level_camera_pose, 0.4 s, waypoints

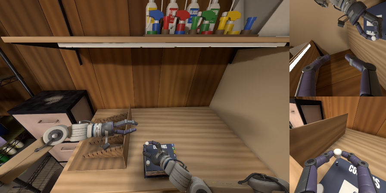R 18 547 332, -51 38 78, 84 0 55, 17, tips 0 -18 146, 0 16 146. L -52 381 322, 97 13 22, -17 97 19, 38, tips 0 28 146, 0 -27 146. Base. Head -2 32. Camera 1503, 0 53 85, 100 0 0
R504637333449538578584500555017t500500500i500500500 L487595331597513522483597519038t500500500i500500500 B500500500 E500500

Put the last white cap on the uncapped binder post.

R504638334449538577584500555001t500503499i500495499 L487595331597513522482597519039i500499500 E501500
